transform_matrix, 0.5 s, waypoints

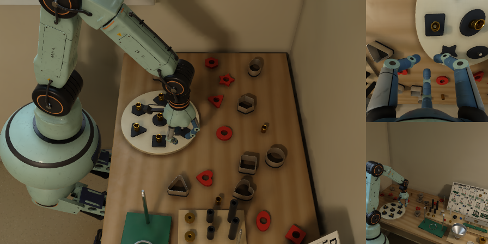R 324 -85 879, 1 -3 -100, 54 84 -2, 32, tips 0 -24 147, 21 12 147, -21 12 147. Base. Camera 340 -857 1987, 0 60 -80, 100 0 0
matrix: -0.838 0.545 0.005 0.324 0.545 0.838 -0.025 -0.085 -0.018 -0.018 -1.000 0.879; gripper: 0.032; thumb: 0.000 -0.024 0.147; index: 0.021 0.012 0.147; middle: -0.021 0.012 0.147
base: 0.000 0.000 0.000

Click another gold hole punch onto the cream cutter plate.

matrix: -0.530 0.848 0.008 0.431 0.843 0.529 -0.097 -0.256 -0.087 -0.045 -0.995 0.863; thumb: 0.000 -0.023 0.146; index: 0.021 0.012 0.146
